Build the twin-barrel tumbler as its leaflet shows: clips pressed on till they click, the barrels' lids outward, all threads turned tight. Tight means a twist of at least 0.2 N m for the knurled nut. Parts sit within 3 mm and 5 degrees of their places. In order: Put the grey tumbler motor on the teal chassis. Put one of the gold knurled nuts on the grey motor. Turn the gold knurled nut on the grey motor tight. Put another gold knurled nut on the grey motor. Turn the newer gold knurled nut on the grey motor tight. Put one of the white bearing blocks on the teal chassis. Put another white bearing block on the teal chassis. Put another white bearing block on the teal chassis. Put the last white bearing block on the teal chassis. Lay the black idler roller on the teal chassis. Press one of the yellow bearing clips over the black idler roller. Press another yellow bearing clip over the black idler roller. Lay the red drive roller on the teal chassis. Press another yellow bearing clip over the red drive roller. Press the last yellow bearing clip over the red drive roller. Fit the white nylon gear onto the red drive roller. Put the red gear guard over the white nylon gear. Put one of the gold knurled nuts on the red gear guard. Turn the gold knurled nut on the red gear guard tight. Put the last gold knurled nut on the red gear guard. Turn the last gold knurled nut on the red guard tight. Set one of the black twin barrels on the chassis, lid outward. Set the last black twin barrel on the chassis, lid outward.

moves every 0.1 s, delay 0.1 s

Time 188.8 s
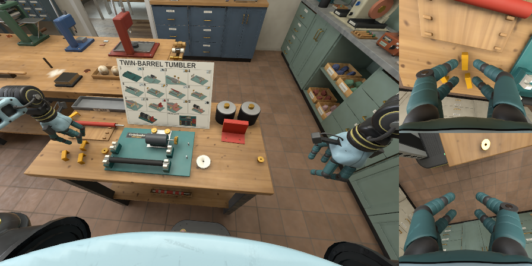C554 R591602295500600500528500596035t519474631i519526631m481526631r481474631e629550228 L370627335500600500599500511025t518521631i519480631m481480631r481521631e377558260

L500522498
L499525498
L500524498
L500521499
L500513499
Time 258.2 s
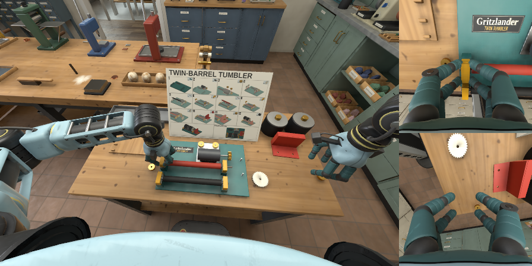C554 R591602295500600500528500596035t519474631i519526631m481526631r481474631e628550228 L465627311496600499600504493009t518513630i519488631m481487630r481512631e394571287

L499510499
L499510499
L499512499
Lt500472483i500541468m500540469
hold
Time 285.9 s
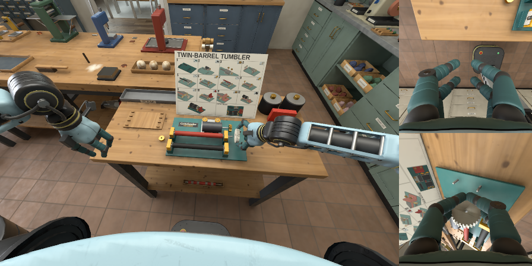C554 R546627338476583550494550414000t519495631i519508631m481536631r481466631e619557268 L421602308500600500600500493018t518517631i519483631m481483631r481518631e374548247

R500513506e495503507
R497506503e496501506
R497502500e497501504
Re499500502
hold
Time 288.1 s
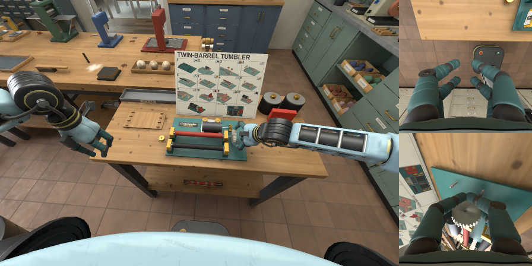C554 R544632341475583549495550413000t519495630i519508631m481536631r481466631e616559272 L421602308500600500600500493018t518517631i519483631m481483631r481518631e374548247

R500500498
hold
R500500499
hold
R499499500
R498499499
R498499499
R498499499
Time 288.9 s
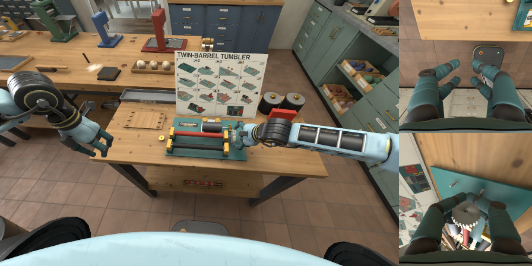C554 R544632341475583549495550413000t519495630i519508631m481536631r481466631e616559272 L421602308500600500600500493018t518517631i519483631m481483631r481518631e374548247

hold
R499500499
hold
hold
hold
hold
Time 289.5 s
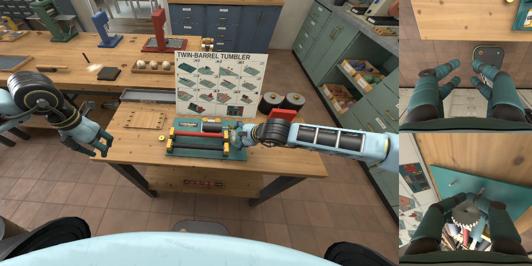C554 R543632341475583549495550413000t519495630i519508631m481536631r481466631e616559273 L421602308500600500600500493018t518517631i519483631m481483631r481518631e374548247

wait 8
R499499499
R497499499
R495499499
R495499499
R495499499
R496500499
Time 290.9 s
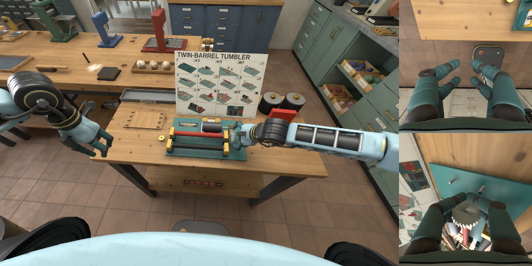C554 R542632341475583549495550413000t519495630i519508631m481536631r481466631e615560273 L421602308500600500600500493018t518517631i519483631m481483631r481518631e374548247

R497500499
hold
hold
hold
hold
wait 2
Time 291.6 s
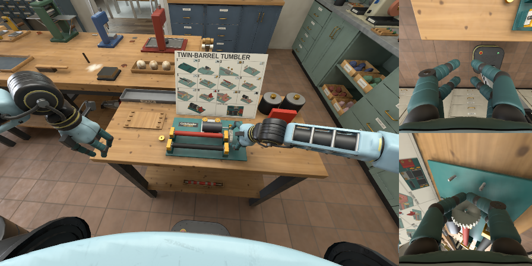C554 R540632341475583549495550413000t519495630i519508631m481536631r481466631e614560274 L421602308500600500600500493018t518517631i519483631m481483631r481518631e374548247

hold
hold
Ri500496498
hold
hold
hold
Ri500497499
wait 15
Rt500500499i500499499r500504500
Rt500489501i500509501m500496500r500503500
Rt500477501i500521501r500501500
Rt500474501i500525501m500497500r500501500
Rm500496500
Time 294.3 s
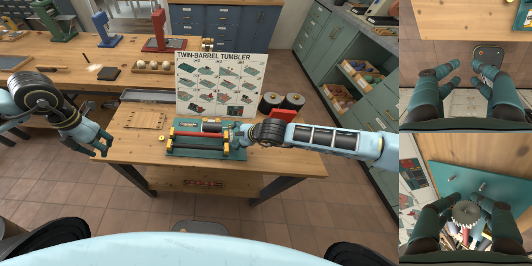C554 R540632341475583549495550413024t519480632i519520632m481536631r481466631e614560274 L421602308500600500600500493018t518517631i519483631m481483631r481518631e374548247

Ri500510499
Ri500503499m500495499r500502500
Rm500495500
Rt500495500i500505500m500501500r500497500
Rm500502500r500496500
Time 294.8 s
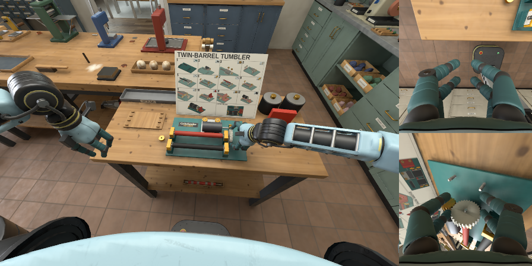C554 R540632341475583549495550413050t519467631i519533631m481535631r481465631e614560274 L421602308500600500600500493018t518517631i519483631m481483631r481518631e374548247

Ri500505500m500503500r500496500
hold
R501496498r500499500
R501491494
R502482490
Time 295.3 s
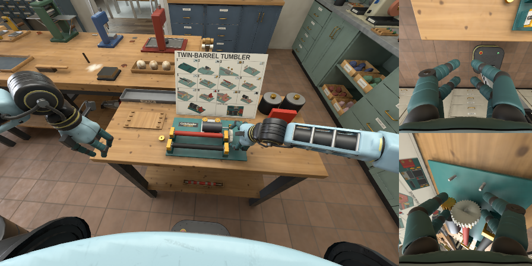C554 R540631341475583549495550413060t519462631i519538631m481538631r481461631e614560274 L421602308500600500600500493018t518517631i519483631m481483631r481518631e374548247

R502472485
R503467485
R502469489e508485491
R501477494
hold
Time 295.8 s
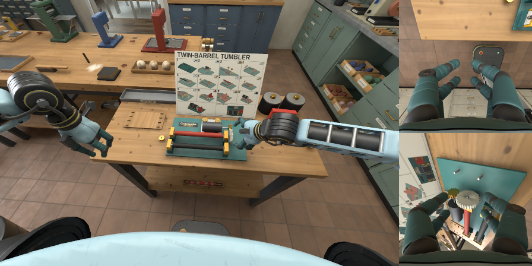C554 R541620336475583550495550414060t519462631i519538631m481538631r481461631e618556270 L421602308500600500600500493018t518517631i519483631m481483631r481518631e374548247

hold
hold
hold
R500492499
R500485499
R500479499
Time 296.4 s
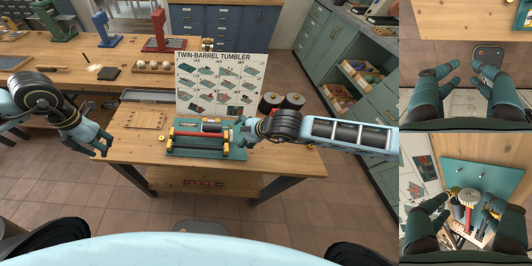C554 R541618336475583549495550413060t519462631i519538631m481538631r481461631e618554270 L421602308500600500600500493018t518517631i519483631m481483631r481518631e374548247

R500479499
R501484499
hold
hold
hold
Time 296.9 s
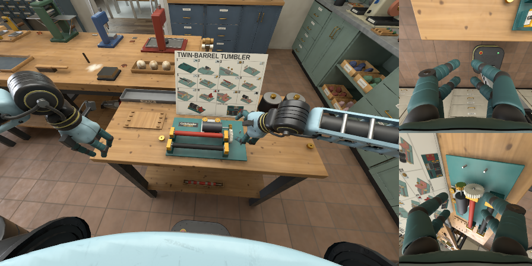C554 R541611336475583549495550413060t519462631i519538631m481538631r481461631e619552269 L421602308500600500600500493018t518517631i519483631m481483631r481518631e374548247

hold
B504500500
B514500500
B527500500
B539499501
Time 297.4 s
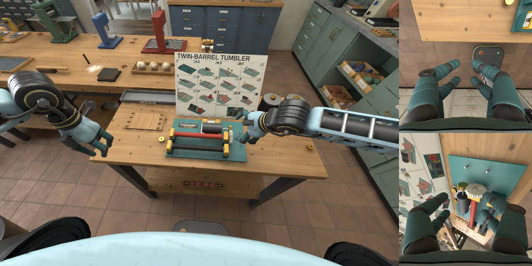C554 R541610337475583550495550414060t519462631i519538631m481538631r481461631e619552270 L421601309500600501600500493018t518517631i519483631m481483631r481518631e374549248

B545499501
B544499501
B536500500
B524500500
hold
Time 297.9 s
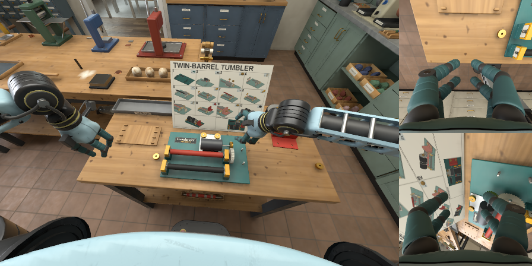C555 R541611335475584549495549413060t519462631i519538631m481538631r481461631e618551265 L421602307500600499600500493018t518517631i519483631m481483631r481518631e374548244

hold
hold
hold
hold
hold
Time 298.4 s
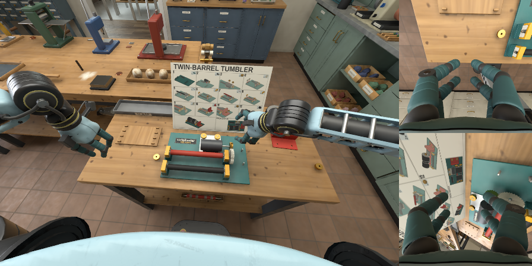C554 R541610337475583550495550414060t519462631i519538631m481538631r481461631e619552270 L421601308500600500600500493018t518517631i519483631m481483631r481518631e374548248

hold
hold
R508494499498501499500i500499500m500499500r500501500
R517491503494501498500t500503500i500497500m500497500r500504500
R532488508490502496500t500506499i500490499m500491499r500510499
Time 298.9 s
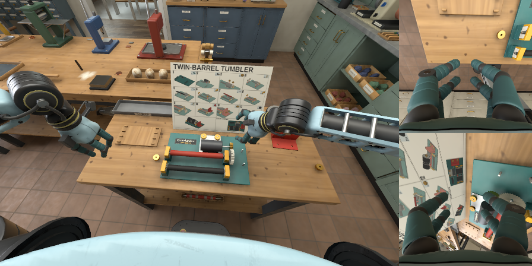C554 R542610336476584549495549413060t519462631i519538631m481538631r481461631e619552269 L421602308500600500600500493018t518517631i519483631m481483631r481518631e374548248

R546487510486503495500t500504500i500495500m500496500r500504500
R558490512484504494500t500504499i500494499m500494499r500506499
R565493513484505494500t500512498i500484497m500483497r500516497
R568497514484505494500t500504499i500494499m500494499r500506499
R570498514484505493500t500511498i500484497m500484497r500516497
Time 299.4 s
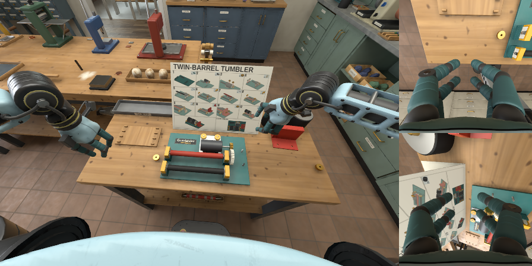C554 R563606341484594531493531405036t519473630i519525629m481525630r481475630e621549265 L421602308500600500600500493018t518517631i519483631m481483631r481518631e374548247

R570499515483505493500t500499502i500504502m500504502r500496502e494493510
R569500514483505492500i500503502m500503502r500497502
R565505514483505492500t500498501r500495502
R558510512485504492500t500501500i500500501m500500501r500501500
R542517508489503493500i500500501m500501500r500500501
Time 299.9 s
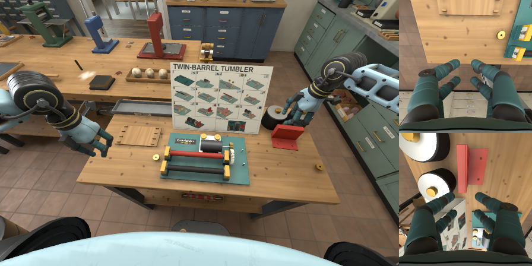C554 R592607347495600508488508401034t519474631i519525631m481525631r481475631e619547268 L421601308500600500600500493018t518517631i519483631m481483631r481518631e374548247

R525519504494502495500m500500499r500500501
R512514501m500501500r500499500
R504508499499501498500
R501502499
hold
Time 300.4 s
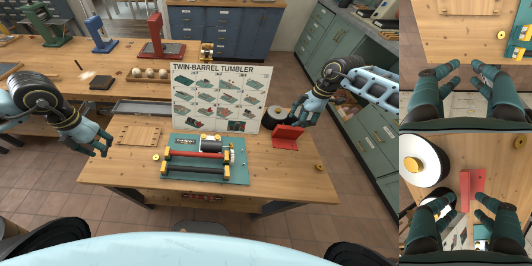C554 R601613349500600500486500401033t519475631i519524632m481525631r481475631e615548273 L421601308500600500600500493018t518517631i519483631m481483631r481518631e374548247

Ri500500499m500499500
hold
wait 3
R500507499
R500515499
R500523499500499500500
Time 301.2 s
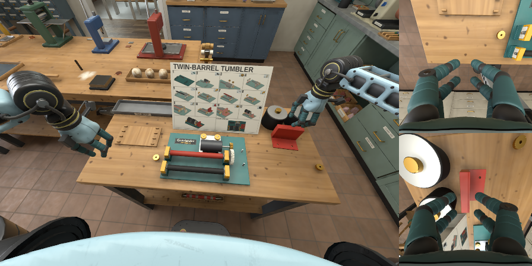C554 R601613349500600500486500401033t519475631i519524631m481525631r481475631e615549274 L421601308500600500600500493018t518517631i519483631m481483631r481518631e374548247

R500525499
R500525499
R500522499
R500514498
hold
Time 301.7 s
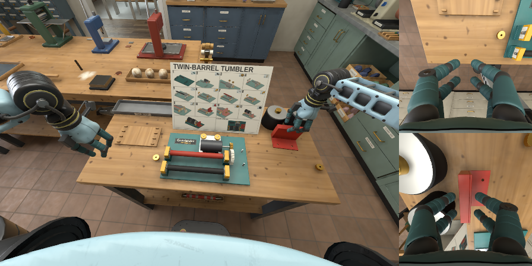C554 R601623349500600500487500401033t519475631i519524631m481524631r481475631e614552275 L421601308500600500600500493018t518517631i519483631m481483631r481518631e374548247

hold
R500500499
hold
Rt500505500i500496500m500495500r500505500
hold
Rt500505500i500496500m500495500r500505500
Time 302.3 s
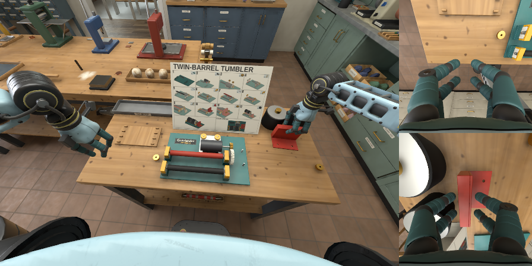C554 R601625349500600500487500401032t519476631i519524631m481524631r481476631e614553275 L421601308500600500600500493018t518517631i519483631m481483631r481518631e374548247

Rt500505500i500496500m500495500r500505500
Rt500505500i500496500m500495500r500505500
Rt500505500i500496500m500495500r500505500
Rt500503499i500496499m500495498r500504499
Rt500508496i500487495m500485494r500513495
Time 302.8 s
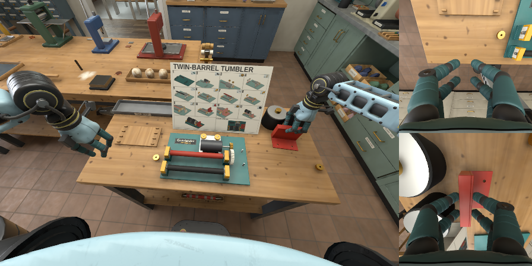C554 R601625349500600500487500401021t519483632i519519631m481519632r481482631e614553275 L421601308500600500600500493018t518517631i519483631m481483631r481518631e374548247

Rt500514494i500478491m500477489r500522490
Rt500515493i500476489m500475488r500524488
R500495499i500477490r500523489
R500488499
R500477499
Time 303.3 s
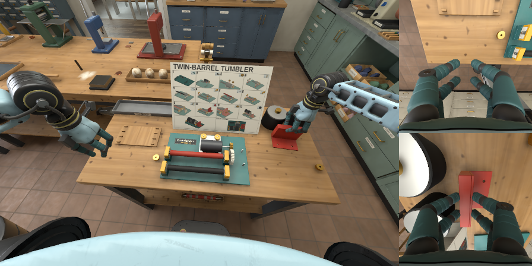C554 R601625349500600500487500401018t519484630i519518630m481517631r481483631e614553275 L421601308500600500600500493018t518517631i519483631m481483631r481518631e374548247

R500467498
R500463498
R500466499
R499476499
hold
